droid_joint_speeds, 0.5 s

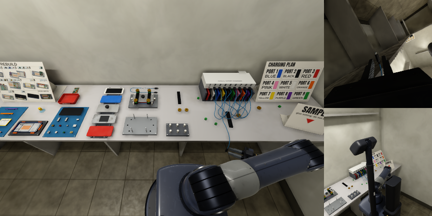R joints 74 94 56 42 97 33, 297 -299 715, 45 85 -27, -84 51 21, 25. Torso joints 523. Base. Head 0 52. Camera 15 151 1542, 61 0 -79, 0 -100 0

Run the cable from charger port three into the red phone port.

[-0.05, 0.02, 0.05, 0.04, -0.02, -0.02, 0.77, 0.000, 0.000, 0.000, 0.000, 0.00, 0.00]
